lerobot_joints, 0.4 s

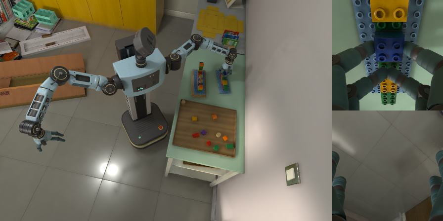R joints 32 131 -57 84 -54 79 50, 214 -672 227, 0 0 -100, 0 100 0, 112, tips 19 -66 131, 19 66 131, -19 66 131, -19 -66 131. L joints 95 121 -103 74 -84 78 15, 165 708 63, 11 -5 -99, 47 88 1, 25, tips 18 22 130, 19 -19 130, -19 -5 127, -19 5 127. Torso joints 639. Base. Camera 844 -306 1358, -40 27 -88, 47 88 5
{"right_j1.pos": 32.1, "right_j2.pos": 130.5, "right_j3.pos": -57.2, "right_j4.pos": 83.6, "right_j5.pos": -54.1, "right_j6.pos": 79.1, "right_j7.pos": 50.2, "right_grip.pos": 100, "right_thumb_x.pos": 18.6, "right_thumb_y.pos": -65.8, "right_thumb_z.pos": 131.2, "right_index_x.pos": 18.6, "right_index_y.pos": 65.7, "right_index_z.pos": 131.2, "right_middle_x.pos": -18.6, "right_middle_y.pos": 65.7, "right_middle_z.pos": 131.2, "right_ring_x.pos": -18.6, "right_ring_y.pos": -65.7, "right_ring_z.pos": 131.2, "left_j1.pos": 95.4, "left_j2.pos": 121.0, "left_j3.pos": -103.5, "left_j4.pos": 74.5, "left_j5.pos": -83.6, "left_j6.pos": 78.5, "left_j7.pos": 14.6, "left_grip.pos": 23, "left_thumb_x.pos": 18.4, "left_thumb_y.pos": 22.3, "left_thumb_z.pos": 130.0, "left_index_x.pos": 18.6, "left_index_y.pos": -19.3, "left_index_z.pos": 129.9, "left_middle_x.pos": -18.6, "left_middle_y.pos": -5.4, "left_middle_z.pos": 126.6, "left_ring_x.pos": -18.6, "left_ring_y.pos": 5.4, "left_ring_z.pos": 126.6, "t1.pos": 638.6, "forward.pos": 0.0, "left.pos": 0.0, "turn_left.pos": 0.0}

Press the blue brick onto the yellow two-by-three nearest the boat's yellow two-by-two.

{"right_j1.pos": 32.1, "right_j2.pos": 130.5, "right_j3.pos": -57.2, "right_j4.pos": 83.4, "right_j5.pos": -54.1, "right_j6.pos": 79.2, "right_j7.pos": 50.1, "right_grip.pos": 100, "right_thumb_x.pos": 18.6, "right_thumb_y.pos": -65.8, "right_thumb_z.pos": 131.2, "right_index_x.pos": 18.6, "right_index_y.pos": 65.7, "right_index_z.pos": 131.2, "right_middle_x.pos": -18.6, "right_middle_y.pos": 65.7, "right_middle_z.pos": 131.2, "right_ring_x.pos": -18.6, "right_ring_y.pos": -65.7, "right_ring_z.pos": 131.2, "left_j1.pos": 95.1, "left_j2.pos": 121.6, "left_j3.pos": -102.6, "left_j4.pos": 75.1, "left_j5.pos": -83.2, "left_j6.pos": 79.1, "left_j7.pos": 14.6, "left_grip.pos": 39, "left_thumb_x.pos": 18.4, "left_thumb_y.pos": 32.9, "left_thumb_z.pos": 131.1, "left_index_x.pos": 18.6, "left_index_y.pos": -30.6, "left_index_z.pos": 131.2, "left_middle_x.pos": -18.6, "left_middle_y.pos": -24.2, "left_middle_z.pos": 130.0, "left_ring_x.pos": -18.6, "left_ring_y.pos": 24.2, "left_ring_z.pos": 130.0, "t1.pos": 638.5, "forward.pos": -0.2, "left.pos": 0.1, "turn_left.pos": 0.0}
